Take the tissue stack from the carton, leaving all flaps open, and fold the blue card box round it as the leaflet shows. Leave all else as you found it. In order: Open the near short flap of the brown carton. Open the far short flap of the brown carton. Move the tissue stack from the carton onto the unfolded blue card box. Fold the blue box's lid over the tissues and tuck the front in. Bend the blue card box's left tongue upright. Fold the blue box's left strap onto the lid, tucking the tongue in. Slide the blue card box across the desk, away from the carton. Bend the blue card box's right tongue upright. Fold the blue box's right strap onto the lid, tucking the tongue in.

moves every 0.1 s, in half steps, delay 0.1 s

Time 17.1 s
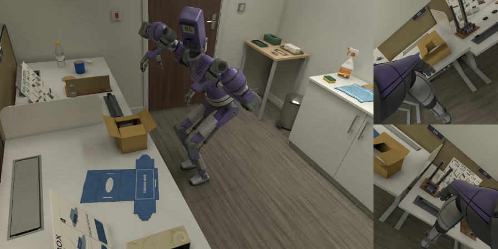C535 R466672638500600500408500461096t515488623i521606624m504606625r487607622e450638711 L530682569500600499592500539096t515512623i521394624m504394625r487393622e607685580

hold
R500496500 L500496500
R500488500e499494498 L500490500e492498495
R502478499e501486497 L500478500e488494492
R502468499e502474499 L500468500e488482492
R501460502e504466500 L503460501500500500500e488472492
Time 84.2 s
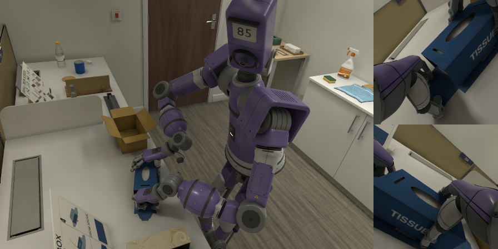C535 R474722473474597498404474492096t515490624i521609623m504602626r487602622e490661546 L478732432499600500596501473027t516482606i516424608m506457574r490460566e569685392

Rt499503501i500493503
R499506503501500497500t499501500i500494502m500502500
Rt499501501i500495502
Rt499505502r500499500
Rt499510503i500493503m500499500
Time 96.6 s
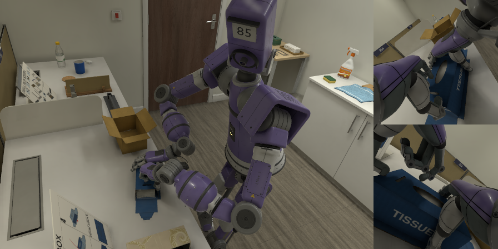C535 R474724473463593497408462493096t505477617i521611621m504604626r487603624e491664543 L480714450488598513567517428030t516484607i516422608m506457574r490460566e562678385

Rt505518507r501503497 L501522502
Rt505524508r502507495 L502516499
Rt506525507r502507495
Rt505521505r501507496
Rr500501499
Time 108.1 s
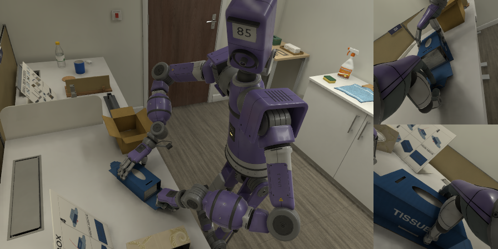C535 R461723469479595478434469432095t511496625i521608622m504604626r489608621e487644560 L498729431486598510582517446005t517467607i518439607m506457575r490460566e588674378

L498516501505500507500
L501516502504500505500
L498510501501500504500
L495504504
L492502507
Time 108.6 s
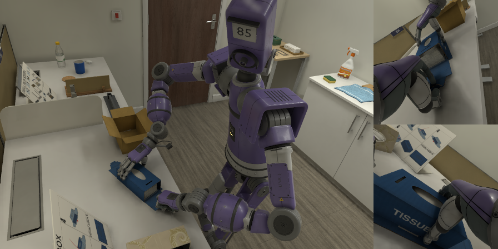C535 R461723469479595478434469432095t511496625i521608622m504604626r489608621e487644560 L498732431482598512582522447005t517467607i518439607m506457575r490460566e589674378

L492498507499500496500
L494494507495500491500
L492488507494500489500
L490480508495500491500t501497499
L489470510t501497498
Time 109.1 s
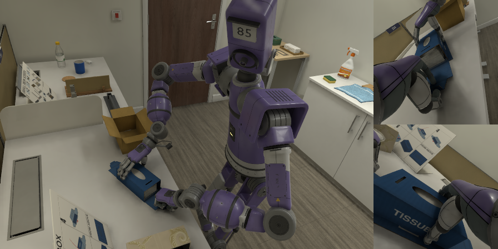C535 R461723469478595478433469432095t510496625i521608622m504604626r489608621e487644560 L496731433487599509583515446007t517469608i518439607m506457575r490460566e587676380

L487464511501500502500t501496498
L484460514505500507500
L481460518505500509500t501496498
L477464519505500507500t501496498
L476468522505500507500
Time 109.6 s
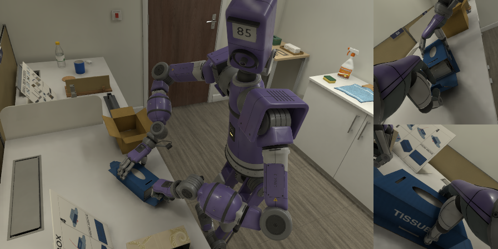C535 R461723469478595478433469432095t510496625i521608622m504604626r489608621e487644560 L492721436484598510582519446004t518467606i518439607m506457575r490460566e584676380

L473472525t500498499
L473478525
L468480529t500499500
L468486529t499500501
L467492531
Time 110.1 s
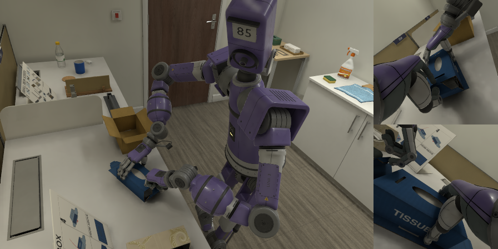C535 R461723469478595478433469432095t510496625i521608622m504604626r489608621e487644560 L484714444481598512582522447002t518465605i518439607m506457575r490460566e576680384

L469498531t499501502
L471498526
L476498522t500502501i500501500
L481498518
L487500511
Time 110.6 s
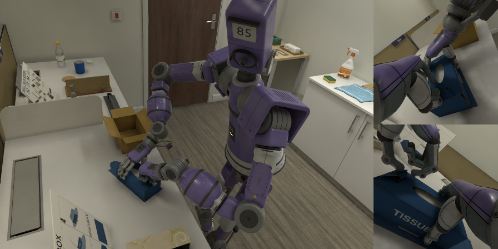C535 R461723469478595478433469432095t510496625i521608622m504604626r489608621e487644560 L477713451481598512582522447004t517467607i518439607m506457575r490460566e567684391

hold
hold
L502502499
L502504499
L502506499t501501501
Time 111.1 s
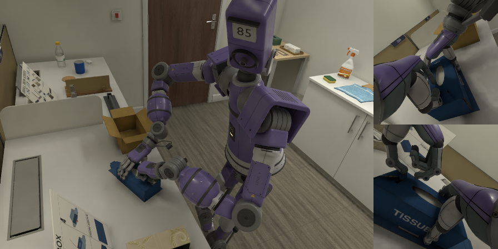C535 R461723469479595478433469432095t510496625i521608622m504604626r489608621e487644560 L476713452481598512582522447004t517467606i518439608m506457574r490460566e565685392

L501508497
L500508500503500503500
L499506503505500507500
L497506503505500507500
L496506501502500506500
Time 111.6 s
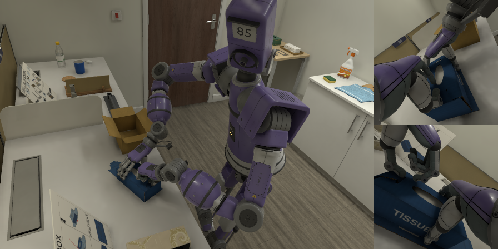C535 R461723469479595478434469432095t510496625i521608622m504604626r489608621e487644560 L476715452479597514581526447004t518467607i518439608m506457574r490460566e567685392

L498504501
hold
hold
L498504501498500494500
L497508503494500489500t500501500
L497508503493500488500
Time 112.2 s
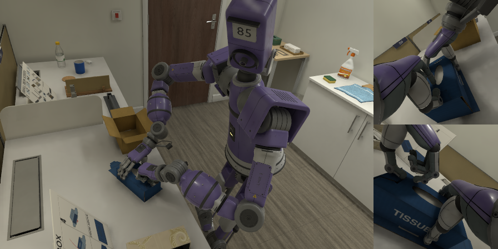C535 R461723469478595478434469432095t510496625i521608622m504604626r489608621e487644560 L475715452478597514581526447004t518467606i518439608m506457574r490460566e567685393

L497510503494500489500t500501500
L496510501492500490500
L498510501492500490500
L500508500495500493500t500500501
L500508500
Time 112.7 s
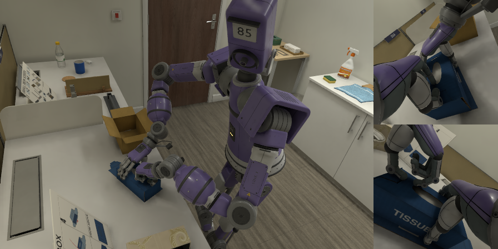C535 R461723469478595478433469432095t510496625i521608622m504604626r489608621e487644560 L475717452489599507583513446004t518467605i518439608m506457574r490460566e561685395

hold
Lt500501502
L500504500t500505503i500497500
L501496497t500511504i499491500
L506486493501500502500t498519505i498486500
L515480484504500505500t497522504i498484502
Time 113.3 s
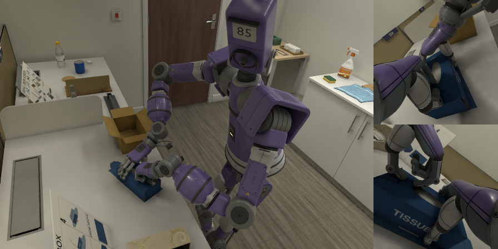C535 R461723469479595478434469432095t510496625i521608622m504604626r489608621e487644560 L476716452490599507583512446008t517469606i518436608m506457574r490460566e561685395

L522482479505500507500t498514501i498489502
L522488479504500505500t500504499
L515494484t501498499
R502502495502504499500 L507500485501502502500
R505502490502510499500 L498502482501506502500
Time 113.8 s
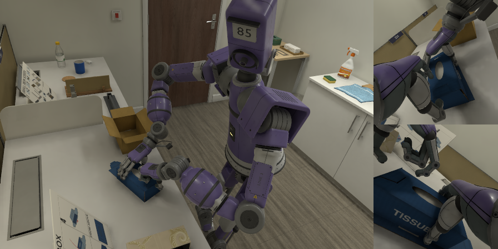C535 R461723469479595478434469432095t511496625i521608622m504604626r489608621e487644560 L480712448486599509583517446035t516488609i515420610m506457574r490460566e567683389

R506502481502520499500 L491504469501510502500
R507502474500528500500 L485504459501514502500
R512502468500532500500 L483504453503518501500
R511502466502534499500e490530440 L482504451503518501500
R511502466502536499500t503518503m500495501r499500500e492530433 L480504452501518502500
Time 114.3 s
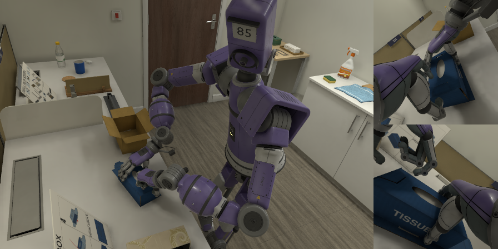C535 R463723464475595482422469446095t510496625i522608623m504603626r489608621e486649553 L478713439485598512576519438033t516487609i515420610m506457574r490460566e566677382

R513502465500536500500e498536432 L481506454501518504500
R515502465499536498500e504538430 L479504454503518503500
R514502463501536497500 L480504456503520501500
R513502461502538499500 L478504457503520501500
R513504461502538499500 L478506459503518501500
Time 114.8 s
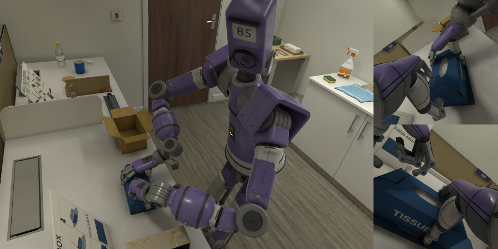C535 R466723454471595493407470478095t511496625i522608623m505604627r488609621e486660531 L472714426486598516562522424033t516487609i515420610m506457574r490460566e561671377

R514504463500536500500 L477504462503518501500
R513502461500536500500m499494500r501499500e524526421 L478504463503520501500
R513502461501536497500e526520420 L479504465501520502500
R513502459501538497500e532520420 L477504466501518502500
R513502461500536500500e534518424 L478504470503516501500
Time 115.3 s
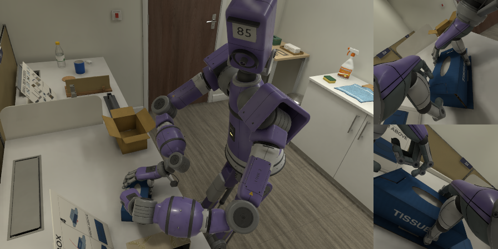C535 R469723446470595502405469506095t511496625i522608622m504604626r489609620e491666515 L466715417488597521549524416033t516487609i515420610m506457574r490460566e554669379

R513502465500530500500 L482504475503516501500
R509502473499524498500 L486502480500512500500
R506502481499516498500 L491502486500508500500
R503502490500508500500e518508485 L496502495
L500500500500502500500
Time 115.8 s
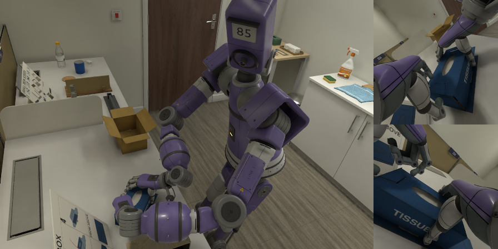C535 R472723438471595509409470529095t511496625i522608622m504604626r489609620e498669499 L462716410490597524538526411033t516487609i515420610m506457574r490460566e545667382

L500500500
hold
Rt501514502i499489503m500495501
R498502501t500505501i500496501m500498500 L501506502500498500500
R496502501t500499500i500501500m500501500r500501500 L503512503500496500500
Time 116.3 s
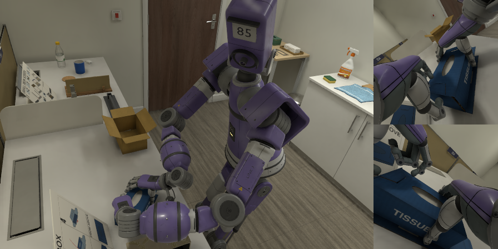C535 R472723438471595510410469530095t511496625i521608622m504604626r489609620e500670499 L462716410490597524537526411033t516487609i515420610m506457574r490460566e544667382

R494502502t500499500i500501500m499500500 L504514505
R492502503t500498500i500502500m500499500 L502512506
Rt500499500i500501500m500499500 L500512504
R492500503499500496500t500499500 L501514502
R492494503496500484500 L501514502
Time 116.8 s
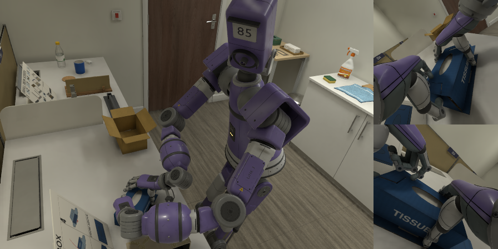C535 R471723438471595509409470530096t511491624i522613621m504604626r489610620e499670499 L462719412489596524538527412033t516487609i516421609m506457574r490460566e545668383

R491486503492498473500t501501500
R492474503490496472500 Li500500502
R494462507491496476500t501502501 L502512499
R499448513496494484500 Li500500503
R501444521500492494500t501499500i500499501m500501500r499499500e472480529
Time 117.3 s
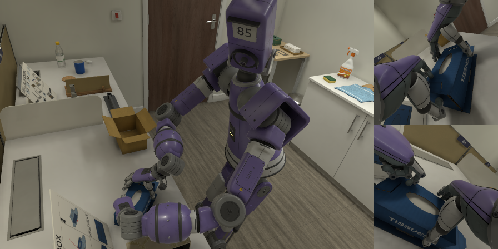C535 R471715440492600502404492528096t512492624i522612622m504604626r489610620e494667507 L462719412489596525538527412033t516487609i516420608m506457574r490460566e545668383

R507458531499482498500t502497499i500497501r499498501e472482546
R510474543499472498500i500495502m500502499r499498501 Li499500503
R512486549499466498500t502497499r499498501
R512490549500466500500 Li499501503
R509494537500472500500i500501500
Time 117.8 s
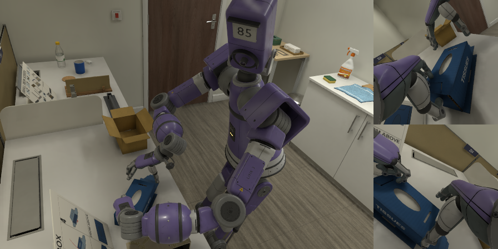C535 R474707451493600500400493503096t514489623i521605625m504606625r488607621e488663525 L462719412489596525538528412033t516487609i515420609m506457574r490460566e545668383

R506496523502482499500t501499500
R502498512502490499500
hold
hold
hold
hold
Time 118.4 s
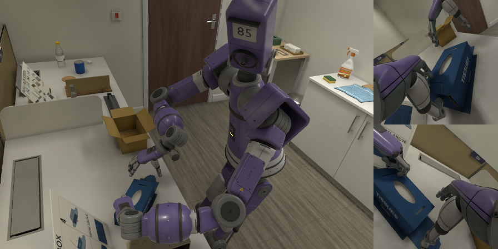C535 R475707454493600500400493494096t515488623i521606624m504606625r488607622e487662530 L462719412489596525538528412033t516487609i515420610m506457574r490460566e545668383

Ri499500500m500497500
Ri497500500m500481498r500487502
Ri495500500m500453483r500454492
Ri495500500m502444459r502438468 Li500500503
Rm502459454r502451449
Rm502483466r503477456
hold
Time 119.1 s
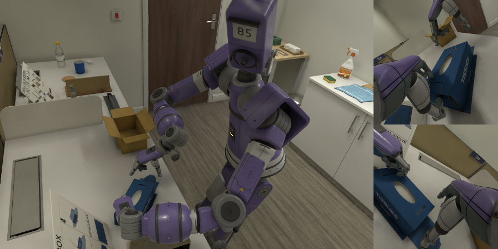C535 R475707454493600500400493494074t515488623i516605624m506547589r489545593e487662530 L462719412489596525538528412033t516487609i515420610m506457574r490460566e545668383

hold
Rr500500495 Li499499502
Rt500506502i500493502
R501504508500488500500t500512502i500487502
R502506516500474500500t500515501i500483498e494484543
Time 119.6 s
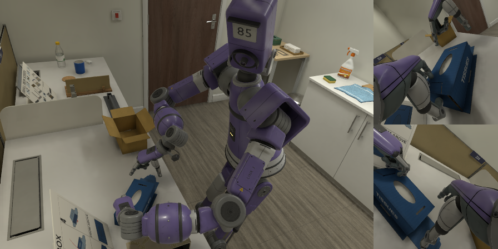C535 R475707454493600500401493493067t515490624i516602625m506543575r490540567e487662532 L462719411489596525538528412033t516487609i515420610m506457574r490460566e545668383

R502506523498466501500t500511499i500488495e493478556
R504508522500464500500t500508495i500490488e496478559
R504508522500464500500t500508489i501489485e500480558
R504506522500466500500t501511484i501489488e504478556
R504508522499466498500t500510486i501490493e506478556
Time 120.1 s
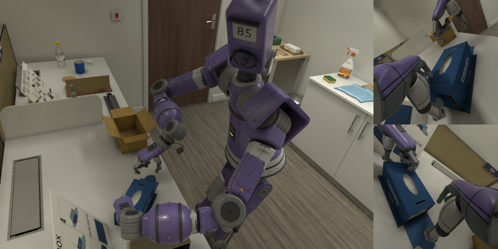C535 R477708459492600498407492465040t516507620i516581614m506543575r490540566e487657543 L462719412489596525538528412033t516487609i515420610m506457574r490460566e545668383

R503506520497464499500t501511491i501491498e507476555
R504508522498464501500t500511497i501489500e509474552
R504510522500464500500t501511499i501489500
R503510520500466500500t501509500i501495500
R504514522500464500500i501496500 Li500500502
